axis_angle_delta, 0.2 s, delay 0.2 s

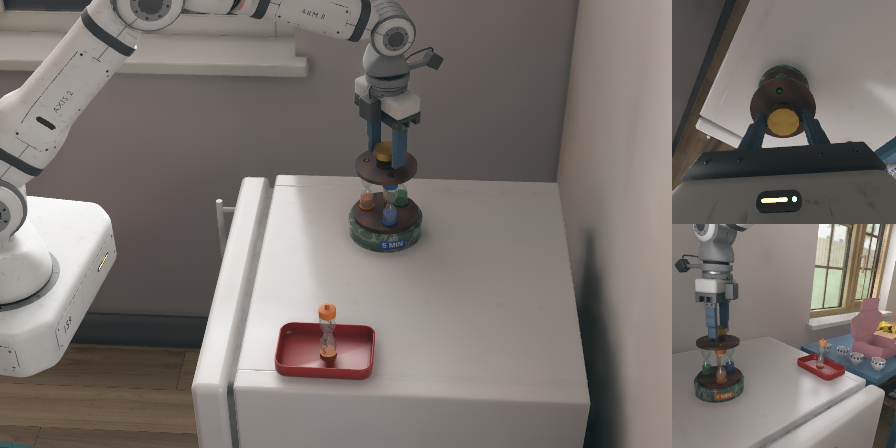R 620 282 162, 0 0 -100, 74 -67 0, 51. Camera 843 -1229 1174, -16 78 -60, 98 19 -2

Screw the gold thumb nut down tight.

position: 0.0 0.0 0.0; rotation: 0.00 0.00 1.00 30.3
